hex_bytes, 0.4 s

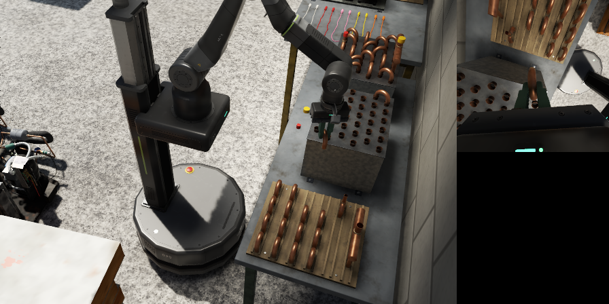R 313 992 1002, 0 100 0, -100 0 -4, 14. Base. Camera 1254, 0 73 68, 100 0 0

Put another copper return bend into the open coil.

40D6765CA801801515FFF800800800
